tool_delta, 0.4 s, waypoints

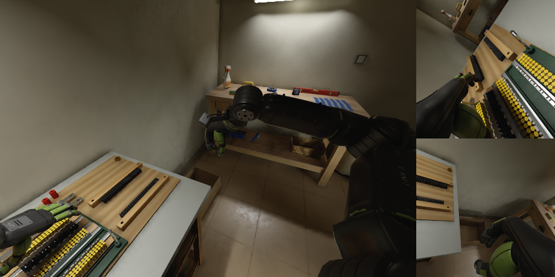R 26 327 437, 0 100 0, -50 1 87, 30, tips 15 24 124, 24 69 125, 6 69 125, -10 40 66, -21 39 59. L -456 487 228, -26 96 12, -42 0 -91, 96, tips 16 37 107, 21 -130 107, 4 -129 109, -13 -129 105, -31 -123 86. Base. Camera 590, 0 54 84, 100 0 0

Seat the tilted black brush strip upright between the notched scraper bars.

R500501500500500500501t501500500i500500500m500500500r500500500l500500500 L501500512500497500500t499496501i500503503m500501502r500501502l501500499
